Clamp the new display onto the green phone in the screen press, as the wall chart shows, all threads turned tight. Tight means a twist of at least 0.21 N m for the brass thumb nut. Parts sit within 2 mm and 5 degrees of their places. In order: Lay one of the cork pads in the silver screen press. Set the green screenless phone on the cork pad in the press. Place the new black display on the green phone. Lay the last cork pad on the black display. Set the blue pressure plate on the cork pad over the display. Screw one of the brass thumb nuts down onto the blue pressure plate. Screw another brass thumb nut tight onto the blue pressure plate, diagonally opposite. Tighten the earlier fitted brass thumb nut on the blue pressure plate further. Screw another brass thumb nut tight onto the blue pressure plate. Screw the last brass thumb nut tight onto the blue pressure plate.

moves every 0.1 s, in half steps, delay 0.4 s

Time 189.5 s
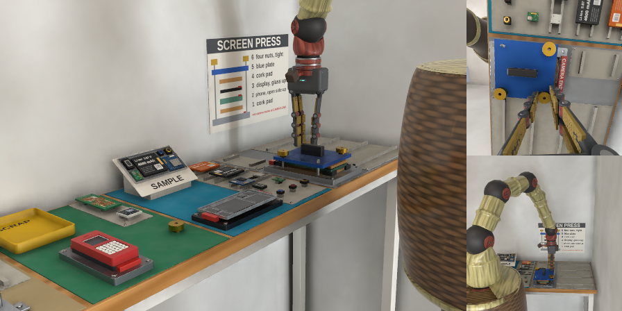C514 R544574578499600500417499556026e569420520

hold
hold
R500496496500500500510
R500496496500500500509
hold
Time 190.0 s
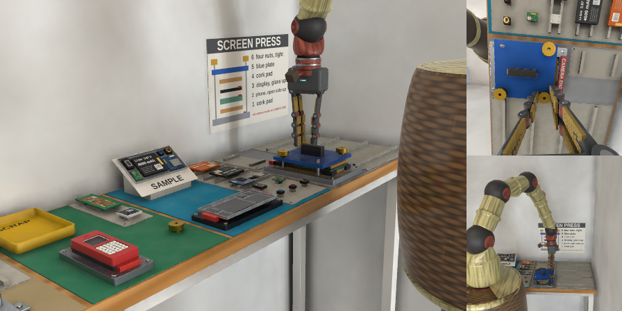C514 R544574578499600499417499556026e569420520

hold
R501496498
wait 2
R502496501501498498500
R505496507502498497500
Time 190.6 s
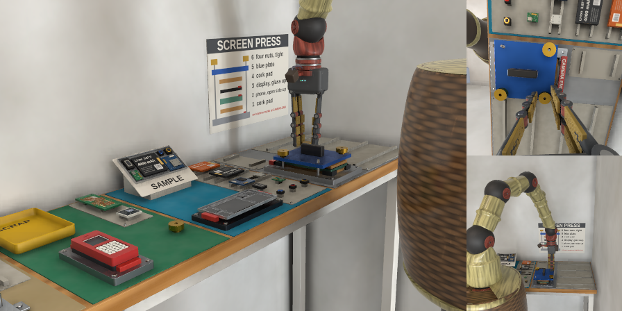C514 R544574577499600499417499556034e569420520

R505498507502498497500
R502498504
hold
R501494498501500498487
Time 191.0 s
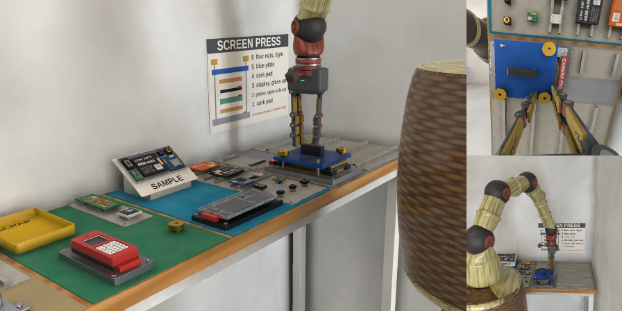C514 R544574578499600499417500556035e569420520

hold
hold
hold
hold
